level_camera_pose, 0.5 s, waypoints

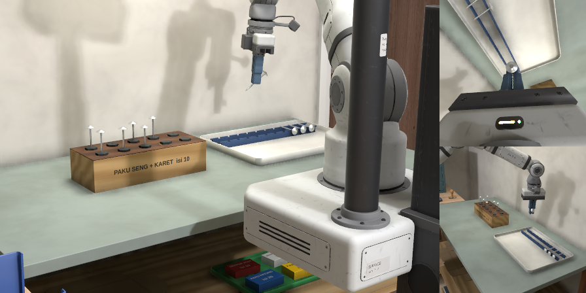R 95 325 1890, -8 100 -1, 24 1 -97, 2. Base. Camera 506, 0 26 97, 100 0 0
R524581722492600499524501403002 B500500500

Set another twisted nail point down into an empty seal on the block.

R507581707515598514568500427000
